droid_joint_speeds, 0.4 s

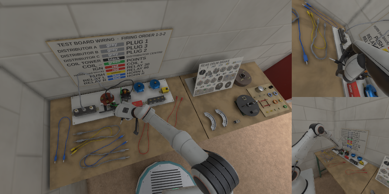R joints -27 41 93 60 26 -107, 649 401 59, 13 1 -99, 38 92 7, 0, tips 24 52 154, 26 80 156, 9 64 90, -14 60 80, -31 59 73. Torso joints 539. Base. Camera 360 365 989, 43 -14 -89, -9 -99 11

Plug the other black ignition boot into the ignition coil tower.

[0.14, -0.23, 0.13, -0.18, 0.20, 1.09, 1.00, 0.000, 0.000, 0.000, 0.000, 0.000, 0.000, 0.000, 0.002, -0.002, 0.001, 0.003, -0.004, 0.000, 0.000, 0.000, 0.000, 0.000, 0.000, 0.000]
